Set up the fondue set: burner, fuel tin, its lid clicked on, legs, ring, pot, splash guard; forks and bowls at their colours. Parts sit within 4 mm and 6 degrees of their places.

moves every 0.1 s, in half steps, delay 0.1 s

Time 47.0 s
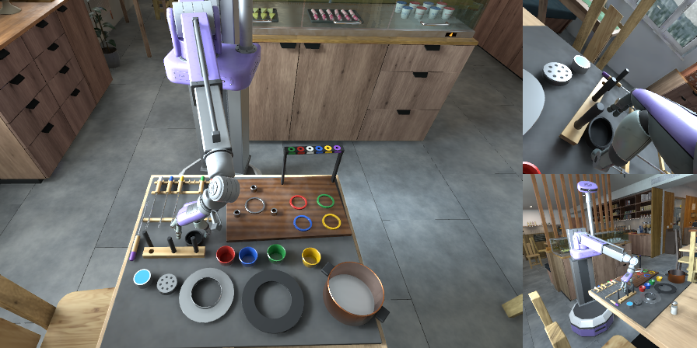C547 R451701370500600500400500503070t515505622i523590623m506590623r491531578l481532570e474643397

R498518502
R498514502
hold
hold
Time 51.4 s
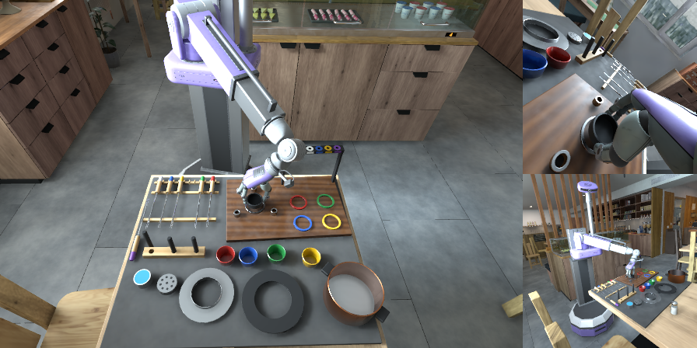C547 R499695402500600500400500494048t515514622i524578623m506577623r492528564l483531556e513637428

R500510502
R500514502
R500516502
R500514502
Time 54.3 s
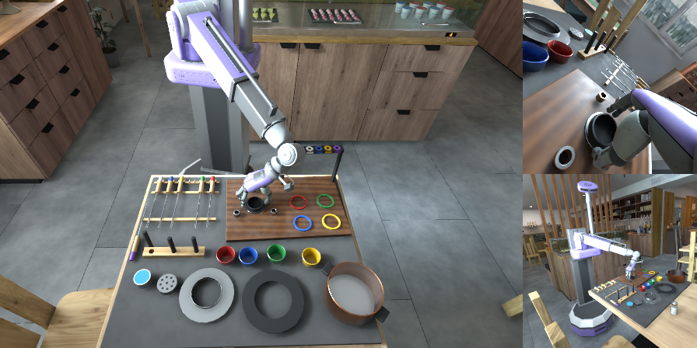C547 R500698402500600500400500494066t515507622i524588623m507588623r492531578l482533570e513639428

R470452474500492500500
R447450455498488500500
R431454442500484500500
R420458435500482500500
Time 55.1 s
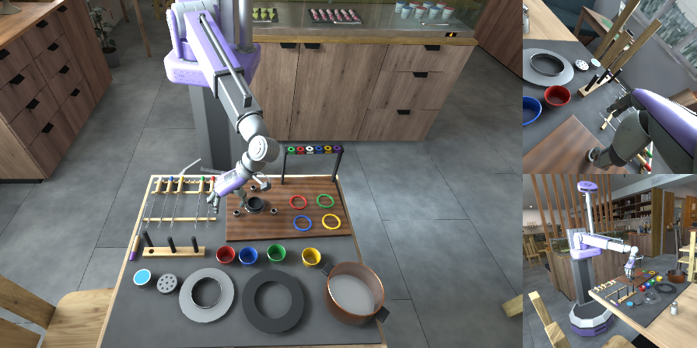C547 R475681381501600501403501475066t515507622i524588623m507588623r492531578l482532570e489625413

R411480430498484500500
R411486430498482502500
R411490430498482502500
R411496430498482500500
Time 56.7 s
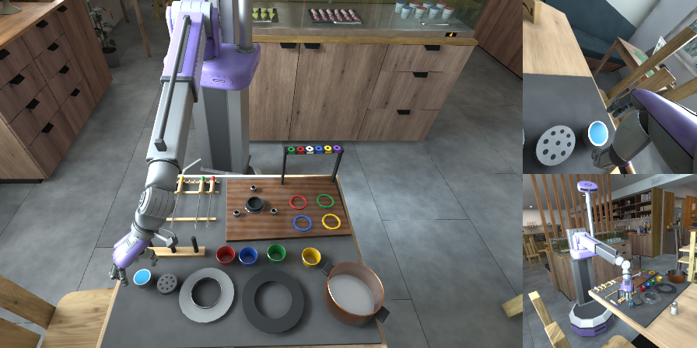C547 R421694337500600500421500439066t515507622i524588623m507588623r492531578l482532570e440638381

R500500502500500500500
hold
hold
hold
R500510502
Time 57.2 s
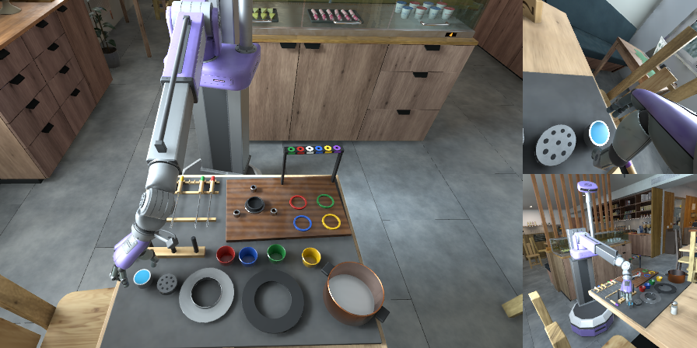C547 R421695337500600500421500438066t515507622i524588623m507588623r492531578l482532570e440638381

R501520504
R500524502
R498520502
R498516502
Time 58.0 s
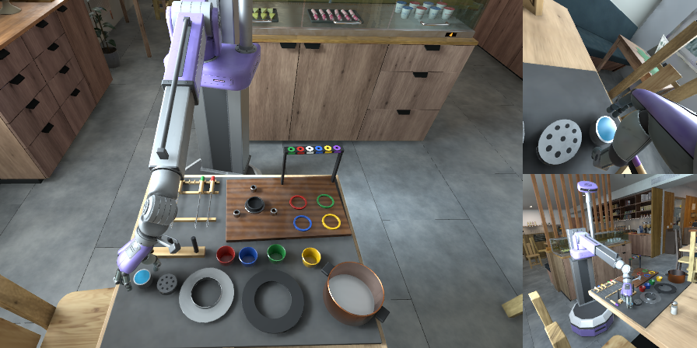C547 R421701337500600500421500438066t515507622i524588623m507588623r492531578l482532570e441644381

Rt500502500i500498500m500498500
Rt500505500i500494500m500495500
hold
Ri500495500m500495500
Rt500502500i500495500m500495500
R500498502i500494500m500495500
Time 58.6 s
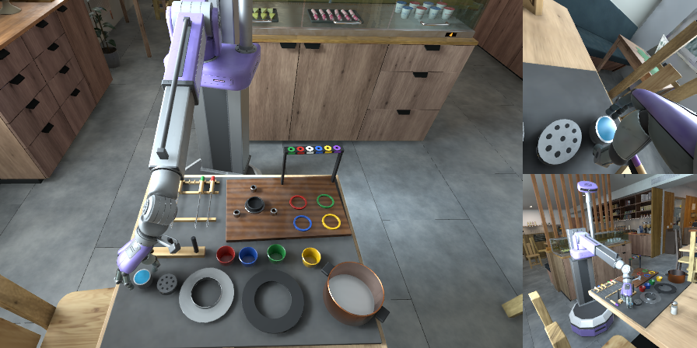C547 R421701337500600500421500438055t515512622i524581623m506582623r492531578l482532570e441644381

Rt500502500i500495500m500494500
Rt500503500i500495500m500494500
Rt500504500i500495500m500494500
Rt500504500i500495500m500494500
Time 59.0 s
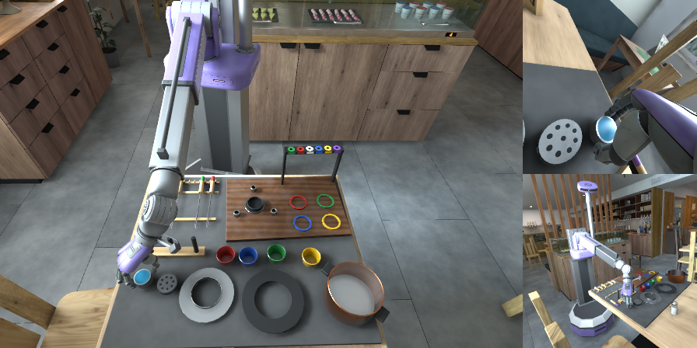C547 R421701337500600500421500438045t515515622i524575623m506575623r492531578l482532570e441644381

Rt500504500i500495500m500494500
Rt500503499i500498500m500497499
Rt500512497i499495499m500495498r500499497l501499498
Rt501521495i499492498m499491496r500499496l501499496
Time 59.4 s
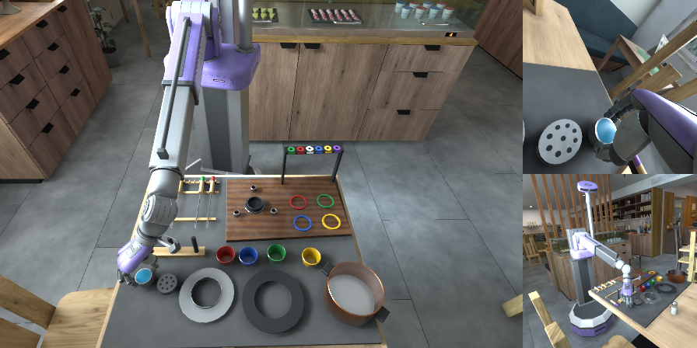C547 R421701337500600500421500438041t515516622i524572623m506572623r492531578l482532570e441644381

R498496502t502522494i499490498m499489496r500499496l502499496
R498490502t502522495i499488498m500487496r500499496l502500496
R500482502r500499496l502500496
R515472504r500499496l501499496
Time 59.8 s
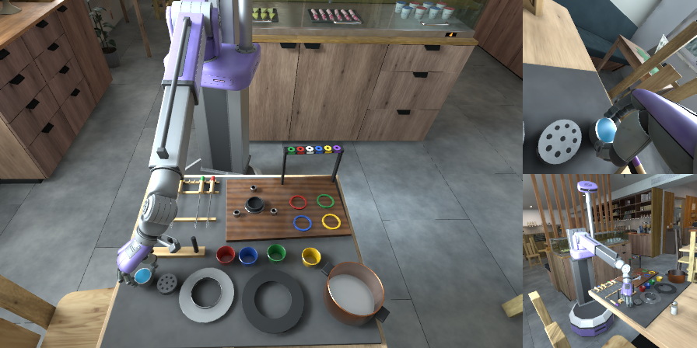C547 R421700337500600500421500439039t515517622i524571623m507571623r492530573l484531564e441642381

R533462505500498500500i498489498r500499496l500499496
R562458511500496500500r500499496l500499496
R589458517500494500500r500499496
R606464523500492500500r500499496l500500498
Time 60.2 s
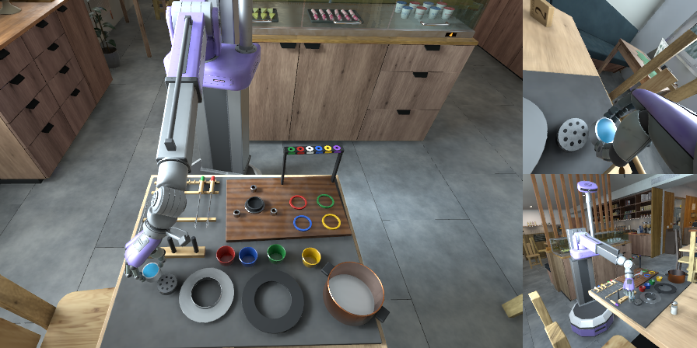C547 R433692339500600500423500437039t515517622i524571623m507571623r492528569l483530559e451636384

R607470528500492500500
R608474534500492498500r500500497l500501499
R605476541500492498500
R604480549500490498500
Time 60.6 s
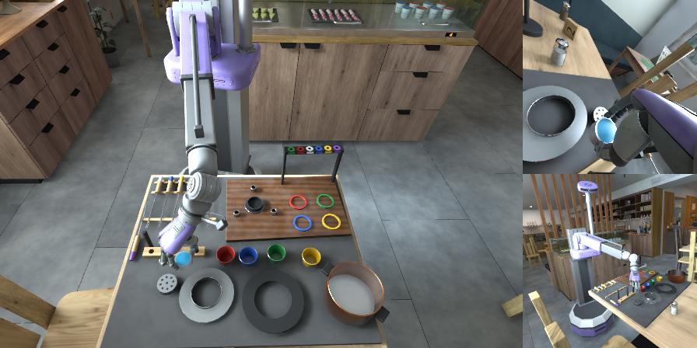C547 R455687346500600500426500432039t515517622i524571623m507571623r492528566l483531557e469631392

R599482556500490500500r500501497
R596486562502492500500
R591488567502492498500
R584492576502492498500
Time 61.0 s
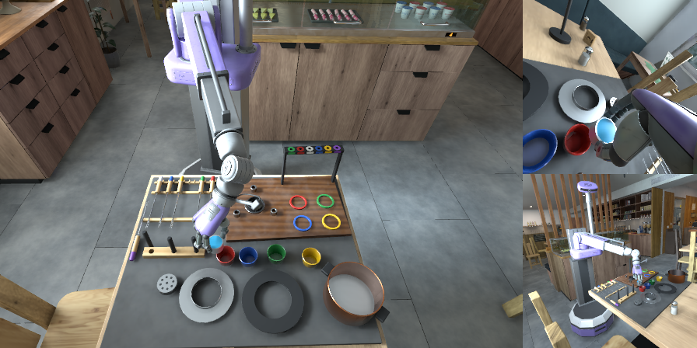C547 R476684358500600500431500428039t516517622i524571623m507571623r492529564l483531557e485629404

R579496583500492500500
R572498590500492500500
R563502596502492498500
R554506603502492498500
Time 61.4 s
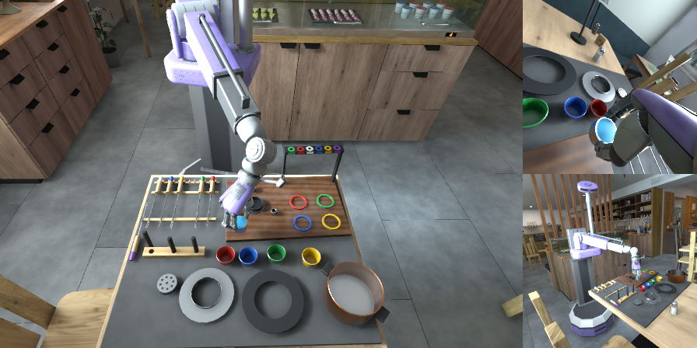C547 R491684376500600500435500424039t516517622i524571623m507571623r492529564l483531557e496628422

R544508603502492498500
R530512595502492500500
R520514582502494500500
R511514563500496500500
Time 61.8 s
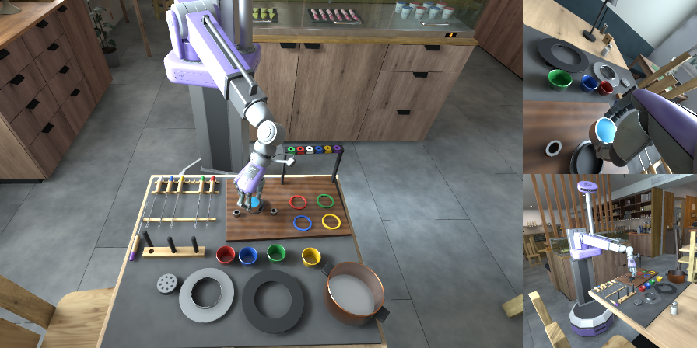C547 R498687395500600500439500421039t516517622i524571623m507571623r492529564l483531557e500630440

R507514545500496500500
R502510524
R500506512
R499504504502500498500
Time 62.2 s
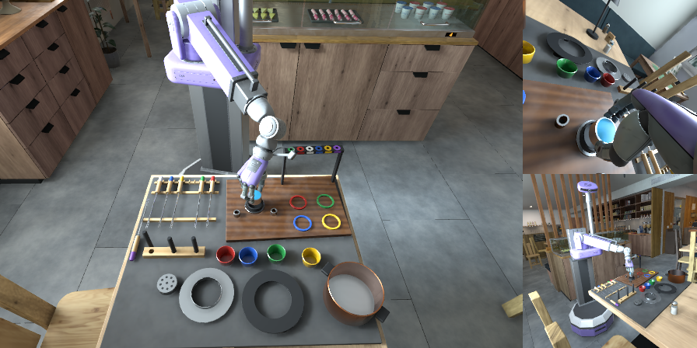C547 R499689402500600500441499420039t516517622i524571623m507571623r492529564l483531557e500632447

hold
hold
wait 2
R500502498
R499508496500500502500
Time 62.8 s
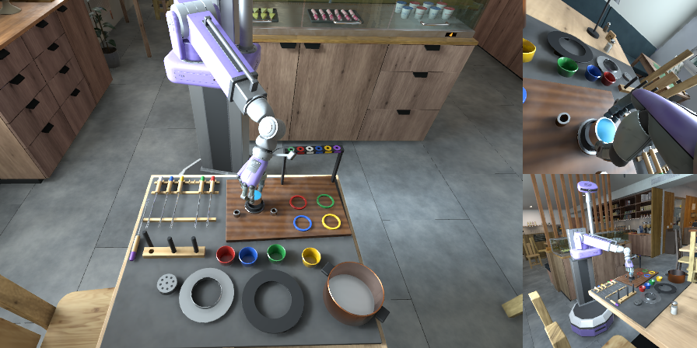C547 R499690402501600500441500420039t516517622i524571623m507571623r492529564l483531557e499632446

R497516496
R498518500
R498518500
R498516500
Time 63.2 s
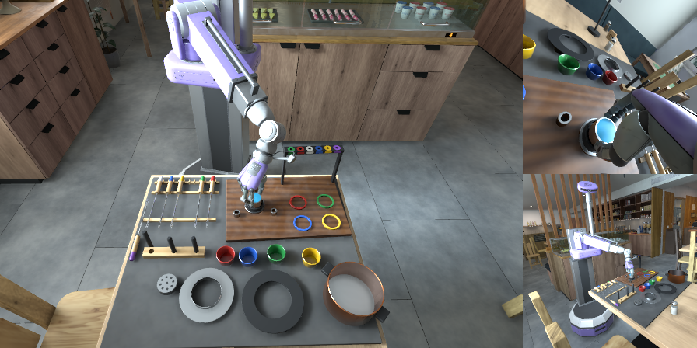C547 R499693401500600500441500420039t516517622i524571623m507571623r492529564l483531557e500635445

R498512500
R498508502
hold
hold
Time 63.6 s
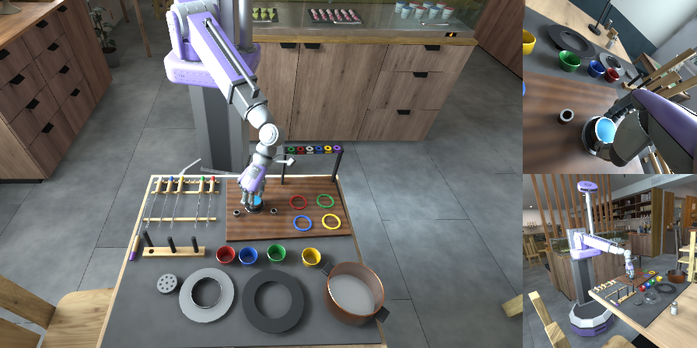C547 R499696401500600500440500420039t516517622i524571623m507571623r492529564l483531557e500637445

hold
Rt501512498i499495499m499494498r500500499
Rt501500500i500501500m500500499r500500499
Rt500499500m500501500r499500500
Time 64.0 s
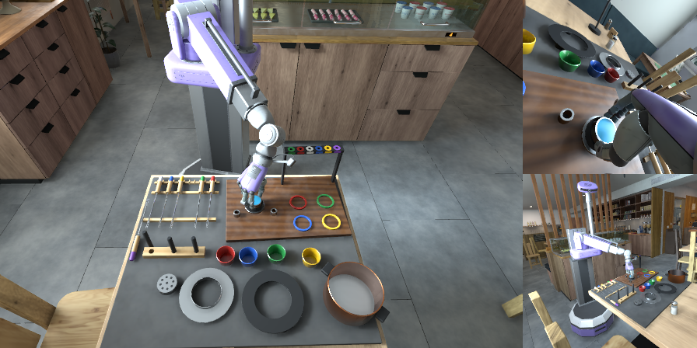C547 R499696401500600500440500420041t516516622i524572623m506572623r492529564l483531557e500637445

Rr499500500
Rt500499500i500501500m500501500r500500499
Rr500500499
Rt500495500i500505500m500505500r500500501
Rt499494500i500509500m500509500r500500503l499501504
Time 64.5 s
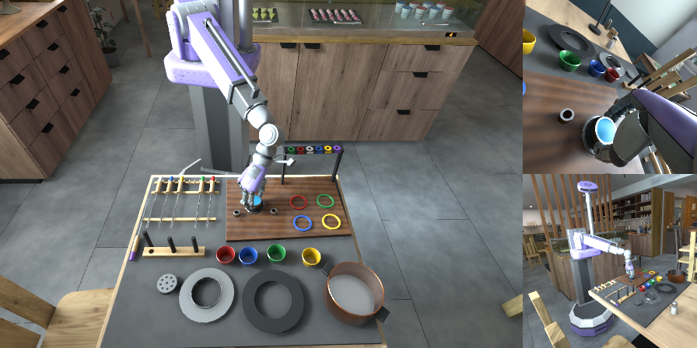C547 R499696401500600500441500420046t516514622i524575623m506575623r492529565l483531557e500637445

Rt499497500r499502509l500500506
Rt499501500l500500510
Rr500501506l500500506
Rt500502500r500501503
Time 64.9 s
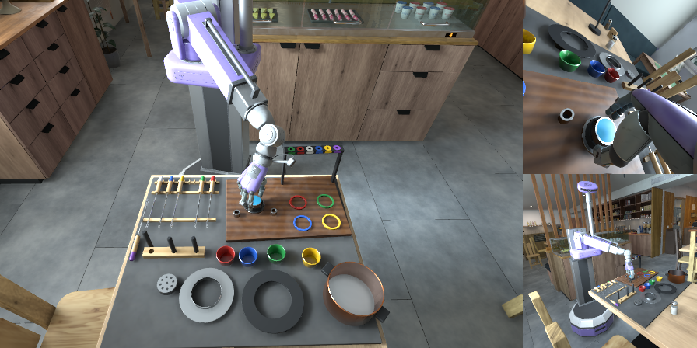C547 R499696401500600500441500420056t515511622i524582623m506583623r491530574l482531565e500637445

Rr500501503l500501502
Rr500501503l500501505
hold
Rt500499500i500502500m500502500l500501502
R498486500t500495500i500505500m500505500l500500501
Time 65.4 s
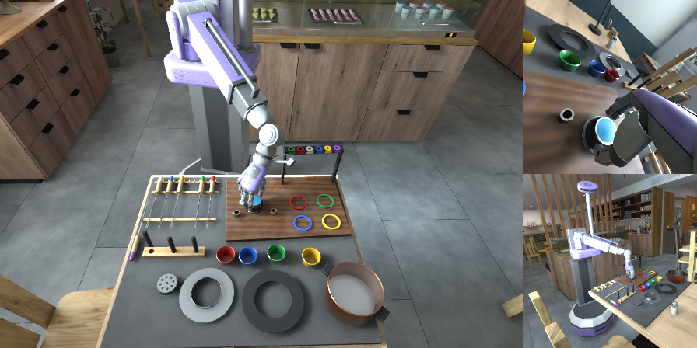C547 R499696401500600500441500420056t515512622i524583623m506583623r492531578l482532570e500637445

R497472496t500493500i500508500m500507500l500500501
R493464481t500494500m500506500
R486464460
R474470433500502500500
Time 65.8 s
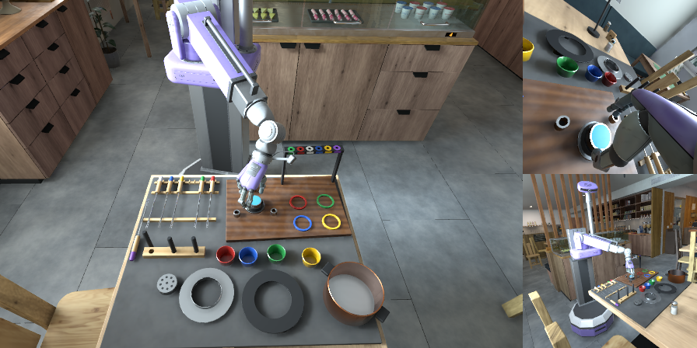C547 R498690397500600500441500420070t515505622i524591623m506590623r492531578l482532570e499632442

R461480415
R452488406498504500500
R446494407498504500500
R440498412498504500500
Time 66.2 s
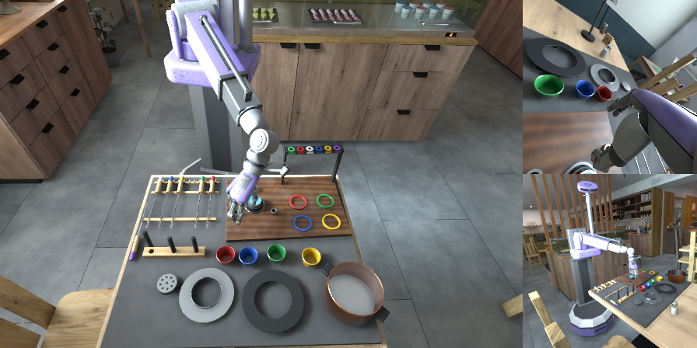C547 R489687378500600501439500421071t515505622i524591623m506590623r492531578l482532570e493630425

R437500414
R431502417498504500500
R427504420
R424508424498504500500
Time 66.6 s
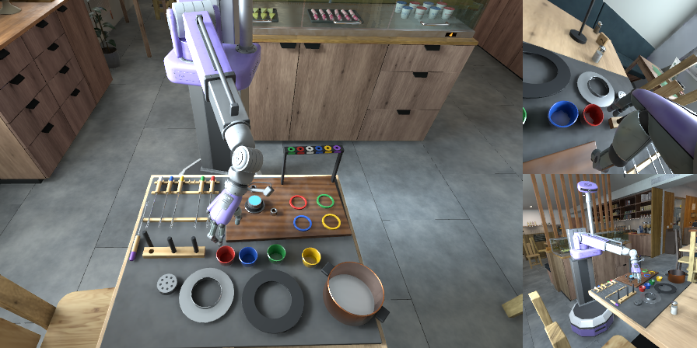C547 R476688361500600501437500422071t515505622i524591623m506590623r492531578l482532570e483631408

R421510429
R417512433498504500500
R416512436
R413516442500504500500
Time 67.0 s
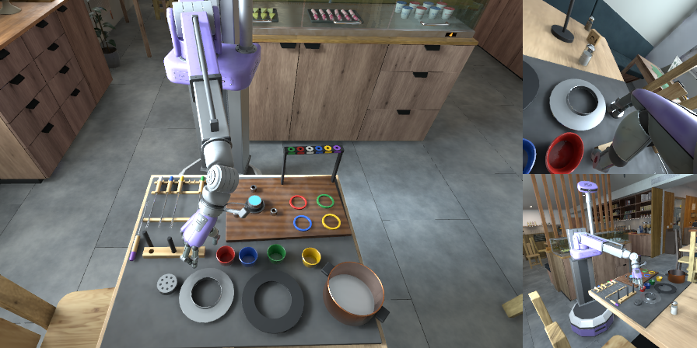C547 R460690346500600500435500424071t515505622i524591623m506590623r492531578l482532570e470634394

R411518447
R419518456498502500500
R432518466498502500500
R448518477
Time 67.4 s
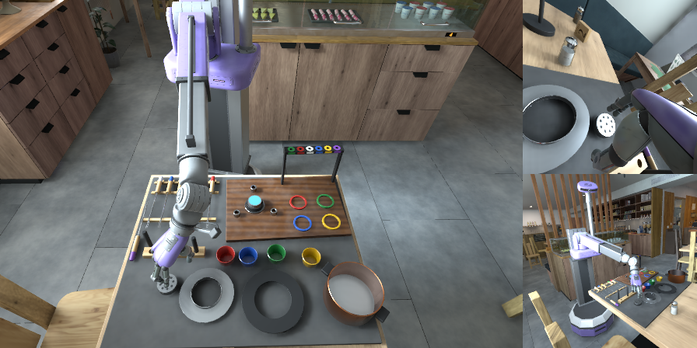C547 R443695336500600501434501425071t515505622i524591623m506590623r492531578l482532570e456638383

R463516485
R481510493
R490506499
hold
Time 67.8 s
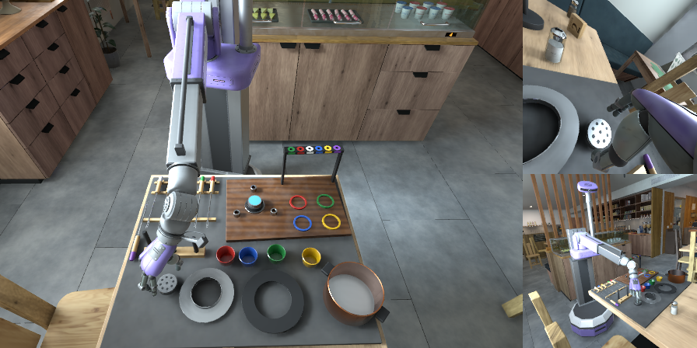C547 R438698334500600500434500425071t515505622i524591623m506590623r492531578l482532570e452640381

hold
hold
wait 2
R498510502500502500500
R498522502
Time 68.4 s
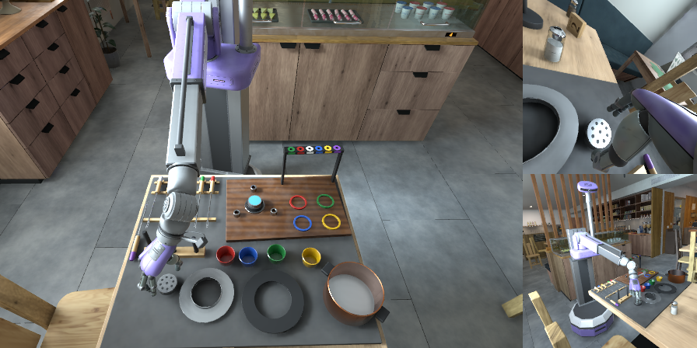C547 R438699334500600500433500426071t515505622i524591623m506590623r492531578l482532570e452641381

R498526502
R498522502498500500500
R498516500
R500512500
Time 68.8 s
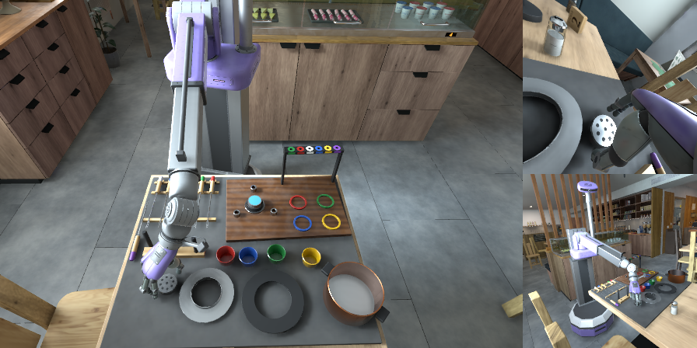C547 R438704334500600500433500426071t515505622i524591623m506590623r492531578l482532570e452646381

R500506502
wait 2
R498498502
hold
Rt500504500i500497500m500496500
Rt500505500i500495500m500495500
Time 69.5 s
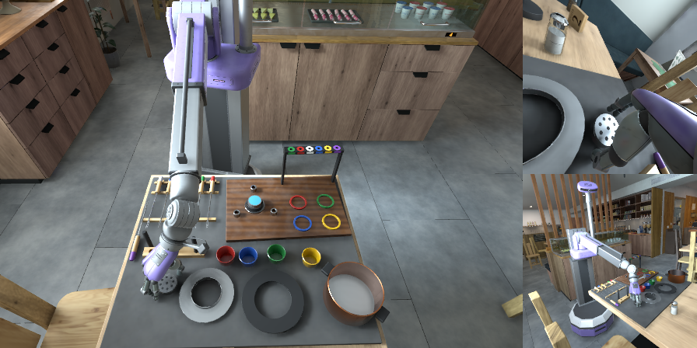C547 R438705334500600500433500426071t515505622i524591623m506590623r492531578l482532570e452647381

Ri500494500m500495500
Rt500503500i500493500m500495500
Ri500493500m500495500
Rt500502500i500493500m500495500
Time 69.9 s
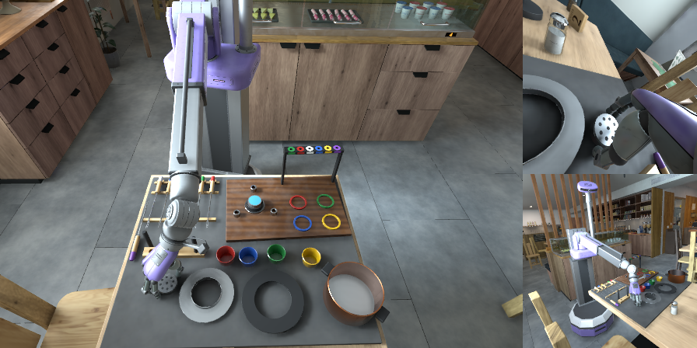C547 R438705334500600500433500426058t515510622i524583623m506584623r492531578l482532570e452647381

Rt500502500i500494500m500495500
Rt500503500i500495500m500495500
Rt500499500i499500500m500495500
Ri500501500m500495500
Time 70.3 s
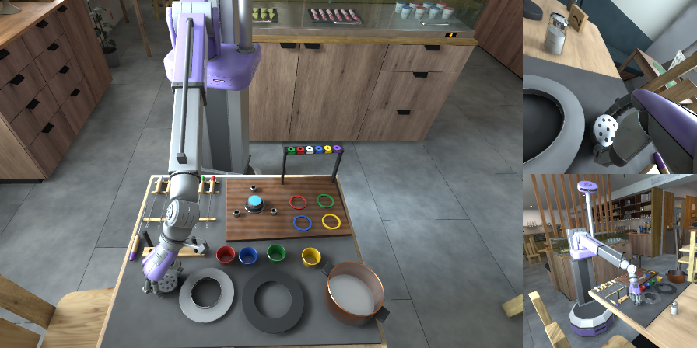C547 R438705334500600500433500426052t515511622i524577623m506578623r492531578l482532570e452647381

Rt501516498i499493500m500494499r500499498l501500499
Rt502532492i499485498m499488496r500499496l501499497
Rt503542486i498479496m499482493l502499496
Rt503539487m499480493r500499496l502499496
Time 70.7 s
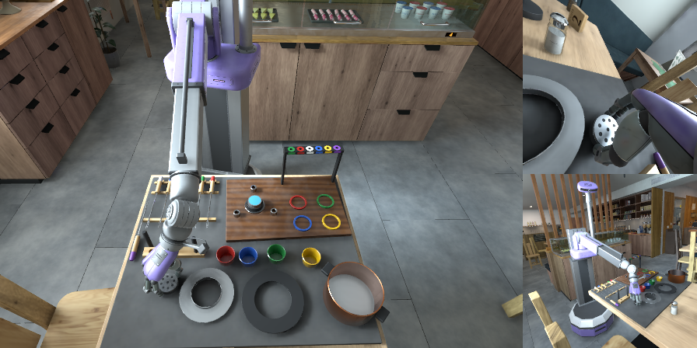C547 R438705334500600500433500426048t516514622i524576623m506577623r492531576l482531568e452647381

R498494502t503539487i498477496m500478493r500499496l502500496
R498486502r500499496l501499496
R507478505r500499496l501499496
R522468511t503539486r500499496l501499496
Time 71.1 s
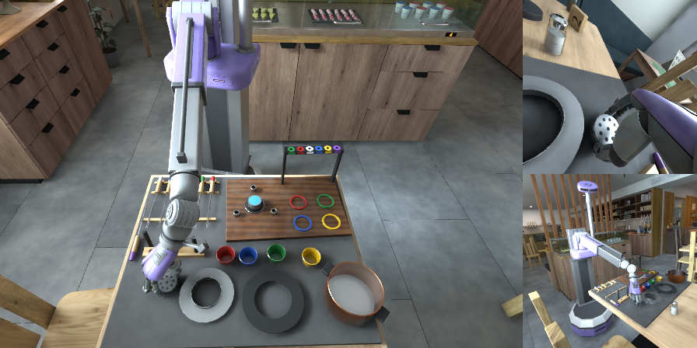C547 R438704334500600500433500426047t515514622i525576623m506577623r492530572l483530563e453645381

R544458522500502500500i497478495r500499496
R568450534r500499496
R582450548500502500500r500499496l500501499
R585454556500502500500
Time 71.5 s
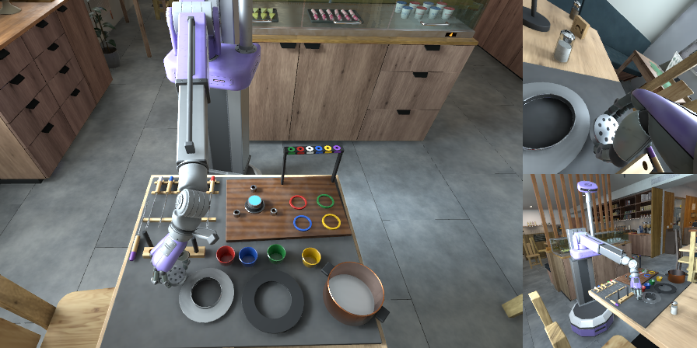C547 R449695339500600500432500427047t515514622i525576623m506577623r492528568l484530559e464637388

R584458562
R583464569500502500500r500500497l500501499
R578470573
R576476578502504498500
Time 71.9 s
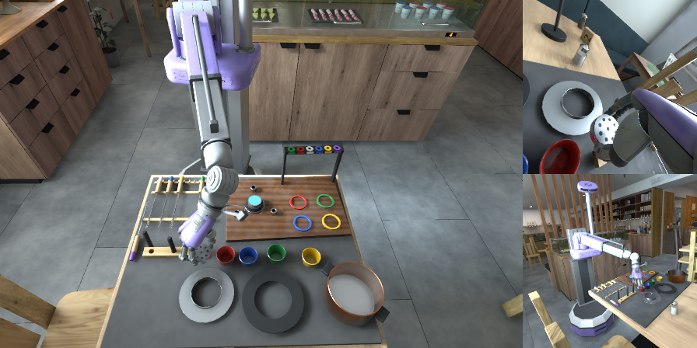C547 R466687352499600499431499428047t515514622i525576623m506577623r492528566l483531557e479631401

R575480582
R573484586r499501498
R568490589500502500500
R564496592
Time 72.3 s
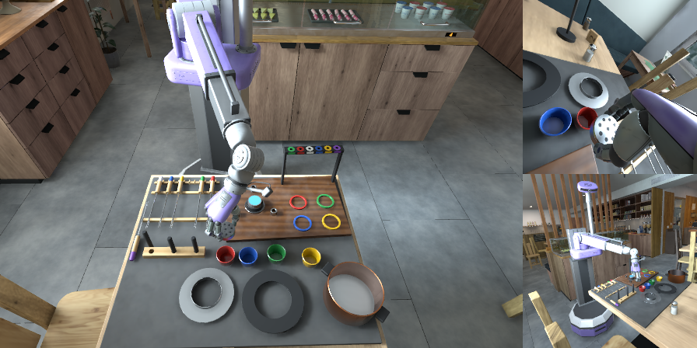C547 R482684369500600499430499429047t515514622i525576623m506577623r492528564l483531557e491628417

R561502594502502500500
R557508597502502500500
R548512594
R539516583502502498500
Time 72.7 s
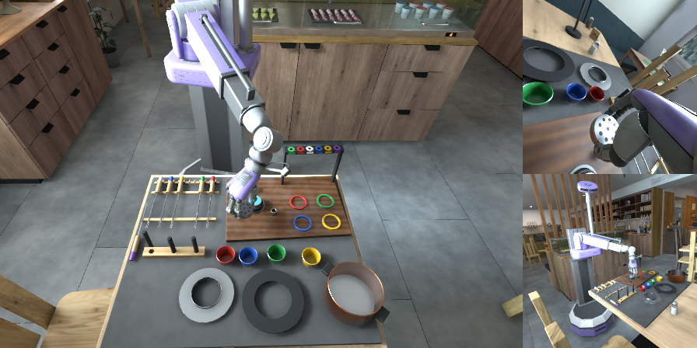C547 R494685388499600499429499430047t515514622i525576623m506577623r492529564l483531557e500629434

R528520567502502498500
R517520548
R508516529502502500500
R504510514
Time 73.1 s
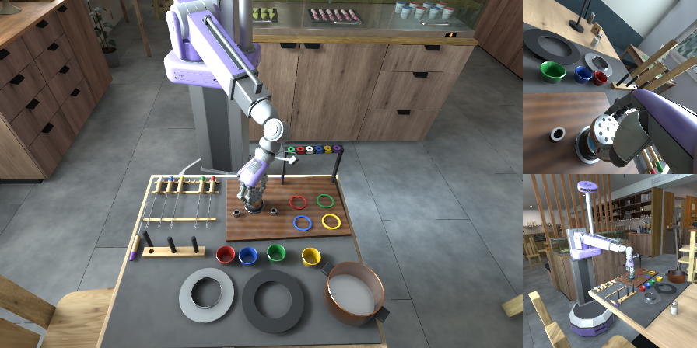C547 R499689401500600499428499431047t515514622i525576623m506577623r492529564l483531557e503632443

R501506504
hold
R498500500
hold
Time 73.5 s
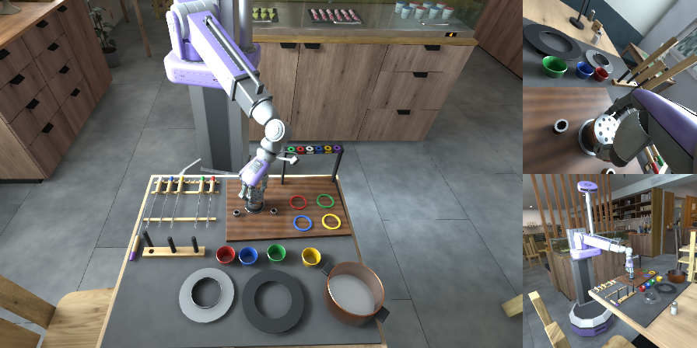C547 R500690402500600500427500431047t515514622i525576623m506577623r492529564l483531557e504632443

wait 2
R496504501
R496512501
R498518500498500500500
R498522500
